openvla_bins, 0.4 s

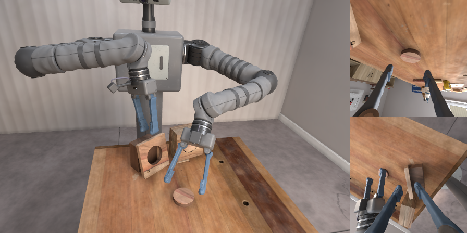R -87 38 736, 13 95 30, -71 -12 69, 35. L 28 197 647, -31 91 -26, 92 22 -32, 91. Camera 533, 5 -89 -46

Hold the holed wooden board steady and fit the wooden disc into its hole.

131 149 135 128 128 128 54 127 148 138 128 128 128 161
